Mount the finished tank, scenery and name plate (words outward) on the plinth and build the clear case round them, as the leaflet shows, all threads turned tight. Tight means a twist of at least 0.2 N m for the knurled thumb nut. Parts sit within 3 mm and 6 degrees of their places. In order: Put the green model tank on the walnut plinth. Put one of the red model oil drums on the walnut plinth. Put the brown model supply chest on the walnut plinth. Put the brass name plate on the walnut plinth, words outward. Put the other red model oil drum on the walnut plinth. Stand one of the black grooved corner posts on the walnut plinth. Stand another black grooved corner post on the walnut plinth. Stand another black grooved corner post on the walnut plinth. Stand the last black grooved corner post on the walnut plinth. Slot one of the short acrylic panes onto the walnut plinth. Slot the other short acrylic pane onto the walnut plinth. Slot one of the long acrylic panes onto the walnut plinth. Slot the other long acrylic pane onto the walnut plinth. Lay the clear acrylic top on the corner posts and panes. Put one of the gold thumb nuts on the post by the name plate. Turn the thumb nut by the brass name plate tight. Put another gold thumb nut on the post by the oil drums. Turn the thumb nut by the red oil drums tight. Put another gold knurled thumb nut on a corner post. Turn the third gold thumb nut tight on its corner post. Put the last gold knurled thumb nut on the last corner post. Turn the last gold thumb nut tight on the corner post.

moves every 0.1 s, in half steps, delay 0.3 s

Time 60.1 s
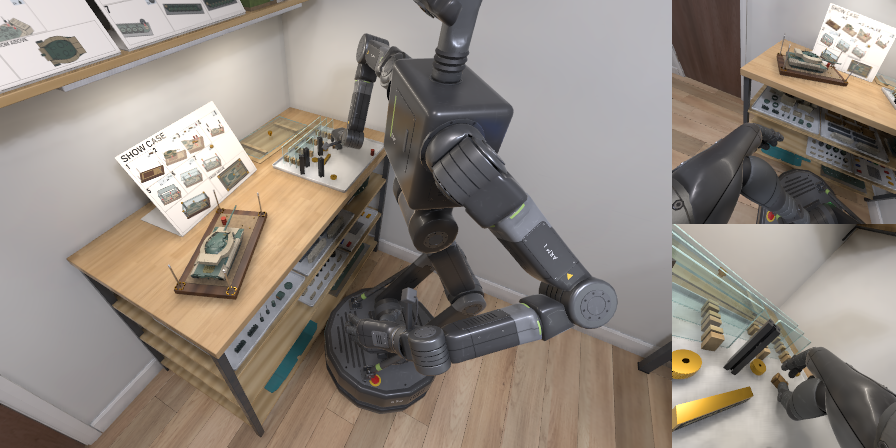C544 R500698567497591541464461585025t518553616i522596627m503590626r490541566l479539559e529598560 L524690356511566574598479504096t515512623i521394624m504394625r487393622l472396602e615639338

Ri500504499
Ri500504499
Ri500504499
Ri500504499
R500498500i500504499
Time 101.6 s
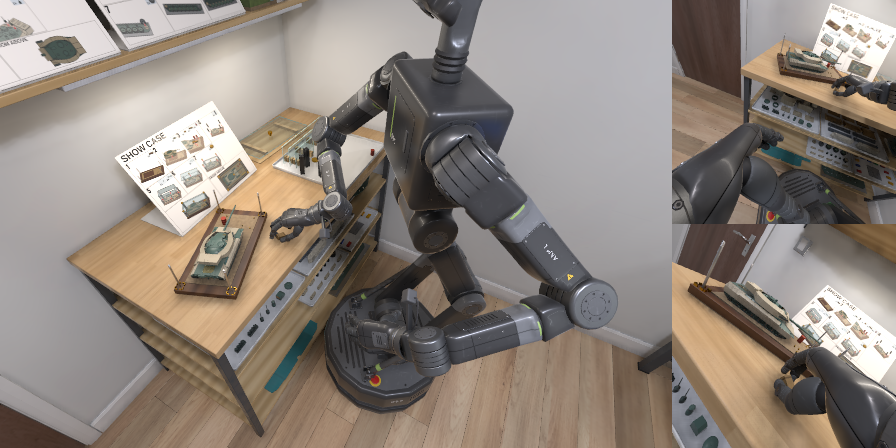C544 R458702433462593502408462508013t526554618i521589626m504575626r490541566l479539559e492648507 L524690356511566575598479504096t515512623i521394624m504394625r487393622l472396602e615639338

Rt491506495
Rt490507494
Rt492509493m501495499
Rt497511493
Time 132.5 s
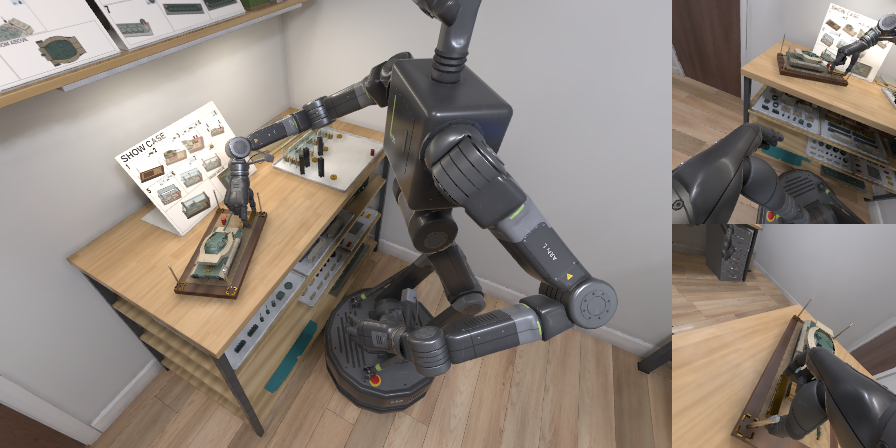C544 R429690445512599498490500400042t515508624i515584625m507545563r490543556l478542551e484634516 L524690356511566575598479504096t515512623i521394624m504394625r487393622l472396602e615639338

hold
R498502500
R498506500
R498510500
R500510500
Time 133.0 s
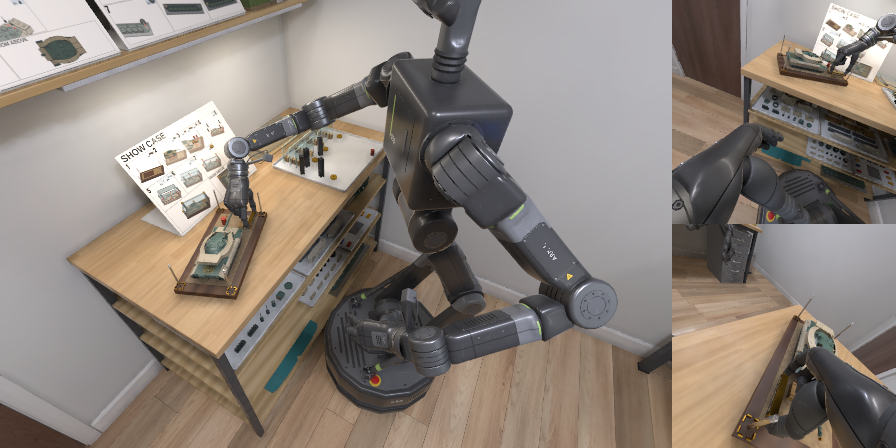C544 R429690445514599498490499400042t515508624i515584625m507545563r490543556l478542551e484634515 L524690356511566575598479504096t515512623i521394624m504394625r487393622l472396602e615639338

R500510502
R500510502
R500498500
hold
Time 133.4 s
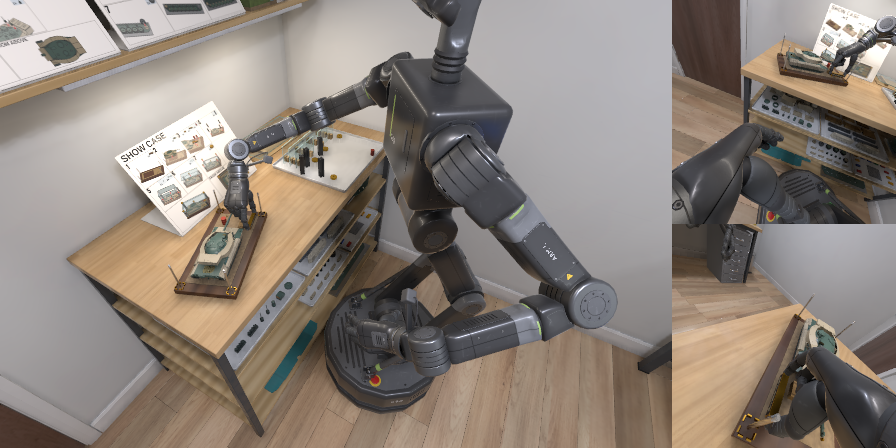C544 R429692445514599498490499400042t515508624i515584625m507545563r490543556l478542551e484635514 L524690356511566575598479504096t515512623i521394624m504394625r487393622l472396602e615639338

hold
hold
hold
hold
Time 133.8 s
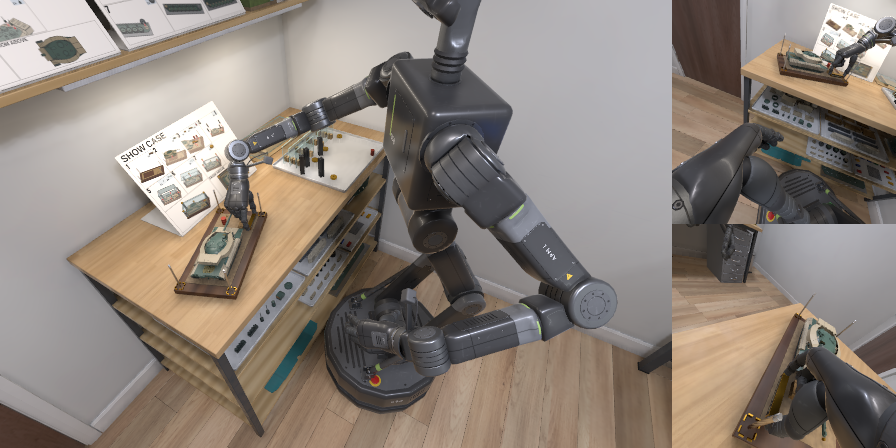C544 R429692445514599498490500400042t515508624i515584625m507545563r490543556l478542551e484635514 L524690356511566575598479504096t515512623i521394624m504394625r487393622l472396602e615639338

hold
hold
R500500498
R500502498
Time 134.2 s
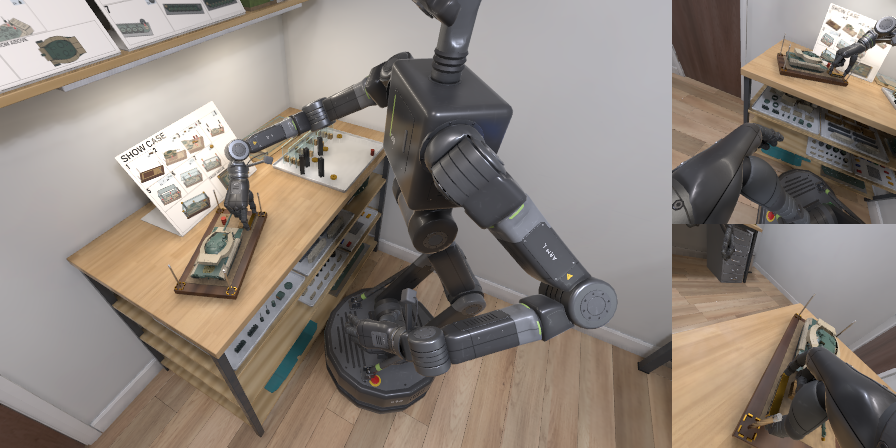C544 R429692445514599498490500400042t515508624i515584625m507545563r490543556l478542551e484635514 L524690356511566575598479504096t515512623i521394624m504394625r487393622l472396602e615639338

R502504500
hold
R500502502
hold
R499502504
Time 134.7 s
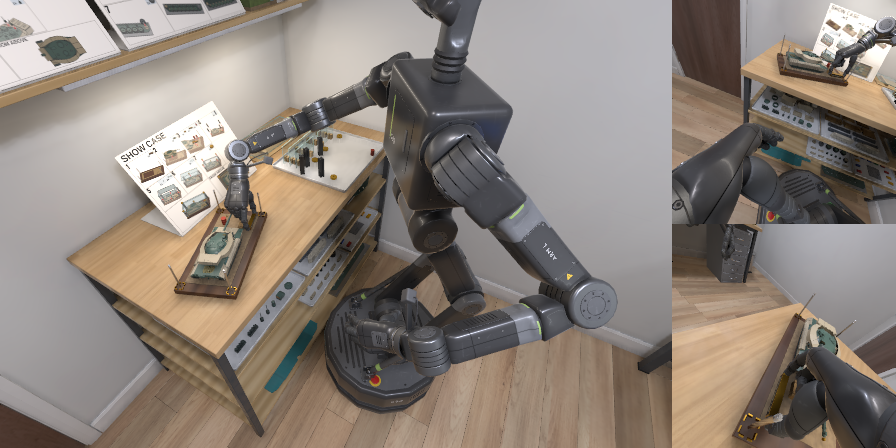C544 R429693445513599498490499400042t515507624i515584625m507545563r490543556l478542551e484635514 L524690356511566575598479504096t515512623i521394624m504394625r487393622l472396602e615639338

R498500502
R496500501
hold
R498500498
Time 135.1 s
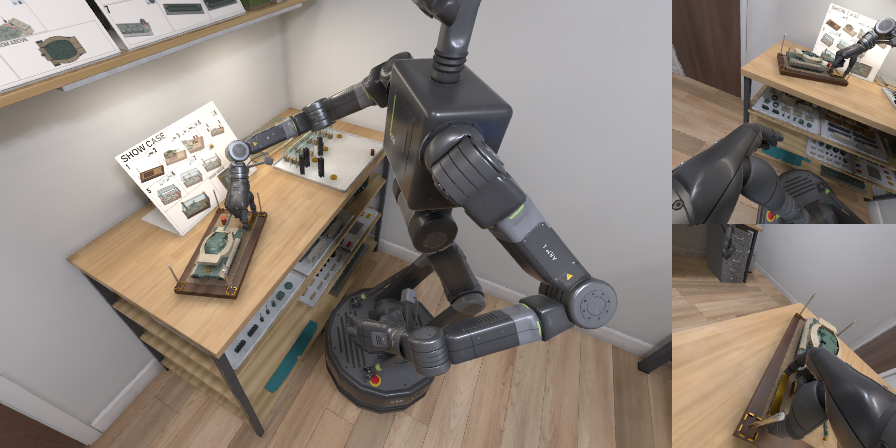C544 R429693445513599498490499400042t515508624i515584625m507545563r490543556l478542551e484635514 L524690356511566575598479504096t515512623i521394624m504394625r487393622l472396602e615639338

R500502498
R500502498
hold
R500502500
